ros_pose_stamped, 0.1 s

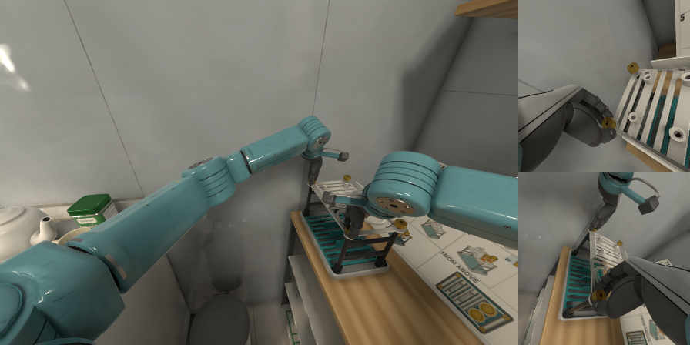R 558 28 185, 0 0 -100, 99 15 0, 16, tips 14 31 124, 24 62 125, 6 63 125. L 729 184 186, 0 1 -100, -98 -20 0, 17, tips 15 -30 124, 24 -62 126, 6 -61 125. Base. Head 34 29. Camera 186 51 508, 73 48 -49, 55 -83 0
right_pose: {position: {x: 0.5579, y: 0.0284, z: 0.1851}, orientation: {x: 0.650, y: 0.760, z: -0.002, w: 0.000}}
right_gripper: {position: 0.0163}
right_thumb: {thumb_x: 0.0142, thumb_y: 0.0313, thumb_z: 0.1241}
right_index: {index_x: 0.0244, index_y: 0.0623, index_z: 0.1252}
right_middle: {middle_x: 0.0061, middle_y: 0.0628, middle_z: 0.1250}
left_pose: {position: {x: 0.7289, y: 0.1838, z: 0.1856}, orientation: {x: -0.773, y: 0.634, z: 0.002, w: 0.004}}
left_gripper: {position: 0.0167}
left_thumb: {thumb_x: 0.0151, thumb_y: -0.0299, thumb_z: 0.1243}
left_index: {index_x: 0.0244, index_y: -0.0620, index_z: 0.1259}
left_middle: {middle_x: 0.0056, middle_y: -0.0614, middle_z: 0.1250}
base: {forward: 0.0000, left: 0.0000, turn_left: 0.000}
head: {pan: 0.588, tilt: 0.511}

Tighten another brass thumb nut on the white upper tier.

right_pose: {position: {x: 0.5587, y: 0.0276, z: 0.1852}, orientation: {x: 0.781, y: 0.625, z: -0.002, w: 0.000}}
right_gripper: {position: 0.0014}
right_thumb: {thumb_x: 0.0170, thumb_y: 0.0493, thumb_z: 0.1183}
right_index: {index_x: 0.0226, index_y: 0.0544, index_z: 0.1228}
right_middle: {middle_x: 0.0058, middle_y: 0.0541, middle_z: 0.1216}
left_pose: {position: {x: 0.7293, y: 0.1838, z: 0.1859}, orientation: {x: -0.645, y: 0.764, z: 0.003, w: 0.000}}
left_gripper: {position: 0.0017}
left_thumb: {thumb_x: 0.0170, thumb_y: -0.0499, thumb_z: 0.1183}
left_index: {index_x: 0.0224, index_y: -0.0505, index_z: 0.1224}
left_middle: {middle_x: 0.0059, middle_y: -0.0549, middle_z: 0.1223}
base: {forward: 0.0000, left: -0.0001, turn_left: 0.000}
